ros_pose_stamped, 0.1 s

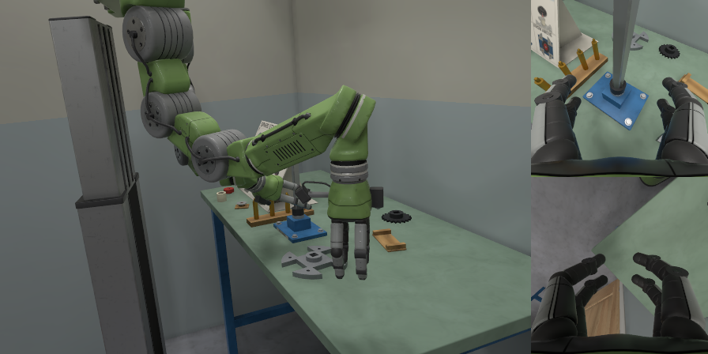R 382 -540 150, 0 0 -100, 41 91 0, 38, tips 18 -27 146, 18 27 147, -18 27 147, -18 -27 147. L 366 -33 119, 62 57 -54, 70 -71 5, 122, tips 18 69 147, 18 -69 147, -18 -69 147, -18 69 147. Base. Camera 168 -1189 485, 12 96 -25, 99 -14 -8
right_pose: {position: {x: 0.3817, y: -0.5397, z: 0.1499}, orientation: {x: 0.209, y: 0.978, z: 0.001, w: 0.000}}
right_gripper: {position: 0.0379}
right_thumb: {thumb_x: 0.0183, thumb_y: -0.0268, thumb_z: 0.1464}
right_index: {index_x: 0.0184, index_y: 0.0271, index_z: 0.1469}
right_middle: {middle_x: -0.0184, middle_y: 0.0266, middle_z: 0.1469}
right_ring: {ring_x: -0.0184, ring_y: -0.0269, ring_z: 0.1467}
left_pose: {position: {x: 0.3655, y: -0.0331, z: 0.1188}, orientation: {x: -0.807, y: -0.343, z: -0.453, w: 0.163}}
left_gripper: {position: 0.1222}
left_thumb: {thumb_x: 0.0184, thumb_y: 0.0688, thumb_z: 0.1469}
left_index: {index_x: 0.0184, index_y: -0.0694, index_z: 0.1473}
left_middle: {middle_x: -0.0184, middle_y: -0.0691, middle_z: 0.1473}
left_ring: {ring_x: -0.0184, ring_y: 0.0694, ring_z: 0.1474}
base: {forward: 0.0000, left: 0.0000, turn_left: 0.000}

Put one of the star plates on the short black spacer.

right_pose: {position: {x: 0.3819, y: -0.5400, z: 0.1496}, orientation: {x: 0.209, y: 0.978, z: 0.001, w: 0.000}}
right_gripper: {position: 0.0380}
right_thumb: {thumb_x: 0.0183, thumb_y: -0.0272, thumb_z: 0.1465}
right_index: {index_x: 0.0184, index_y: 0.0273, index_z: 0.1469}
right_middle: {middle_x: -0.0184, middle_y: 0.0264, middle_z: 0.1471}
right_ring: {ring_x: -0.0184, ring_y: -0.0269, ring_z: 0.1471}
left_pose: {position: {x: 0.3831, y: -0.0429, z: 0.1266}, orientation: {x: -0.765, y: -0.459, z: -0.436, w: 0.121}}
left_gripper: {position: 0.1042}
left_thumb: {thumb_x: 0.0184, thumb_y: 0.0588, thumb_z: 0.1469}
left_index: {index_x: 0.0184, index_y: -0.0594, index_z: 0.1463}
left_middle: {middle_x: -0.0184, middle_y: -0.0591, middle_z: 0.1463}
left_ring: {ring_x: -0.0184, ring_y: 0.0594, ring_z: 0.1464}
